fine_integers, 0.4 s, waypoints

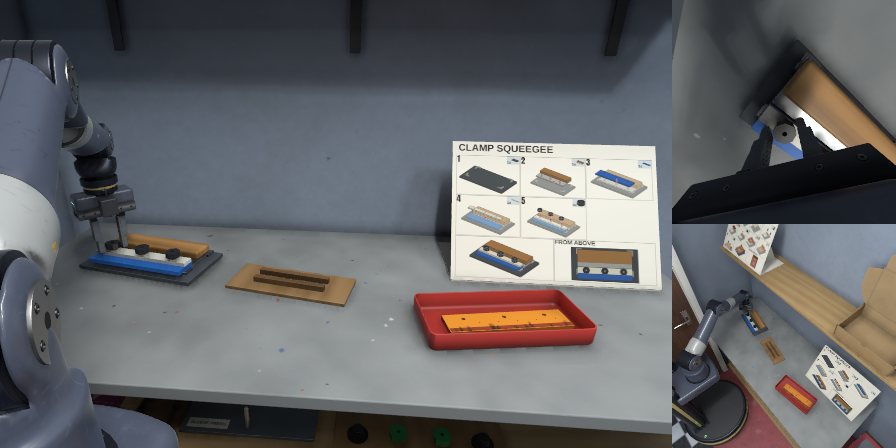R 647 260 51, -1 -1 -100, 72 -70 0, 36. Base. Camera -174 -291 458, 92 7 -38, 8 -100 1
64697,25986,5135,28900,12250,-154,3553,0,0,0

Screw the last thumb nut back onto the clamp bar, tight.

64707,25863,5110,25313,18604,-172,3553,-8,-8,-2
